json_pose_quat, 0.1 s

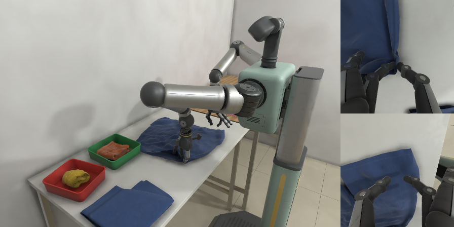R 359 -183 79, -8 0 -100, -100 0 8, 28, tips 0 -24 145, 23 102 129, 0 22 146, -23 102 129. L 351 205 32, 5 -3 -100, -84 54 -5, 0, tips 0 7 146, 23 -78 145, 0 -10 148, -23 -78 145. Base. Camera -181 1097 764, 52 -75 -41, -82 -57 0
{"right": {"position": [0.359, -0.183, 0.079], "rotation": [0.030, 0.705, -0.708, -0.029], "gripper": 0.028, "thumb": [0.000, -0.024, 0.145], "index": [0.023, 0.102, 0.129], "middle": [0.000, 0.022, 0.146], "ring": [-0.023, 0.102, 0.129]}, "left": {"position": [0.351, 0.205, 0.032], "rotation": [0.014, -0.481, 0.876, -0.023], "gripper": 0.000, "thumb": [0.000, 0.007, 0.146], "index": [0.023, -0.078, 0.145], "middle": [0.000, -0.010, 0.148], "ring": [-0.023, -0.078, 0.145]}, "base": [0.000, 0.000, 0.000]}

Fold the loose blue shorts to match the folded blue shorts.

{"right": {"position": [0.360, -0.183, 0.079], "rotation": [0.030, 0.705, -0.708, -0.028], "gripper": 0.027, "index": [0.023, 0.103, 0.130], "middle": [0.000, 0.022, 0.147]}, "left": {"thumb": [0.000, -0.020, 0.129], "middle": [0.000, 0.030, 0.121]}}
